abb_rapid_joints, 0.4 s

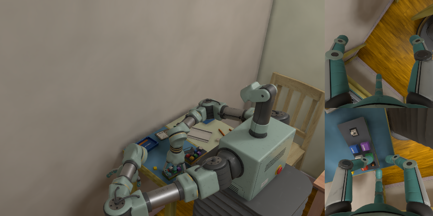R joints 77 1 -91 105 -141 113 117, 360 86 47, 1 0 -100, -64 76 -1, 35, tips 0 -25 146, 22 13 146, -23 13 146. L joints 70 73 -74 131 -149 107 -87, 418 368 105, 30 12 -95, -32 -92 -21, 142, tips 0 82 147, 71 -41 147, -71 -41 147. Torso joints 345. Base. Camera -406 955 1211, 58 -59 -56, -70 -72 2
T_ROB_R: MoveAbsJ [76.8,0.7,-91.4,105.2,-140.6,112.7,117.4], vmax, fine, tool0;
T_ROB_R: g_MoveTo 35.4;
T_ROB_R: Set_thumb [0.0,-25.1,145.5];
T_ROB_R: Set_index [22.4,13.0,146.4];
T_ROB_R: Set_middle [-22.7,13.2,146.4];
T_ROB_L: MoveAbsJ [69.7,72.8,-73.9,131.3,-148.9,106.6,-86.8], vmax, fine, tool0;
T_ROB_L: g_MoveTo 142.1;
T_ROB_L: Set_thumb [0.0,82.0,146.6];
T_ROB_L: Set_index [71.1,-41.0,146.5];
T_ROB_L: Set_middle [-71.1,-41.0,146.5];
Set_torso [344.8];
Set_base [0.0,0.0,0.0];

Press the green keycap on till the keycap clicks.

T_ROB_R: MoveAbsJ [74.7,0.2,-92.8,103.3,-141.6,110.9,117.1], vmax, fine, tool0;
T_ROB_R: g_MoveTo 36.0;
T_ROB_R: Set_thumb [0.0,-26.0,147.3];
T_ROB_R: Set_index [22.5,13.0,146.4];
T_ROB_R: Set_middle [-23.1,13.7,146.3];
T_ROB_L: MoveAbsJ [69.6,72.8,-73.8,130.6,-148.6,106.1,-87.1], vmax, fine, tool0;
Set_base [-0.1,0.1,0.0];
